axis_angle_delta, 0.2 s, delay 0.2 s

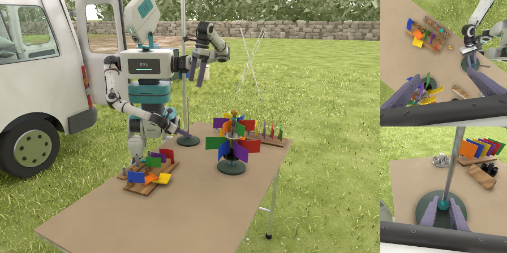R 280 287 826, -45 69 -57, 83 55 0, 29. L 481 345 1216, 7 -19 -98, -93 -36 0, 128. Base. Camera 1844 446 1527, -92 -9 -38, -9 100 -1

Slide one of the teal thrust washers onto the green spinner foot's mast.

right position: -0.1 0.0 -0.8; rotation: 0.59 0.46 -0.66 0.1; gripper: 0.0
left position: 0.0 0.0 0.0
base: 0.0 0.0 0.0
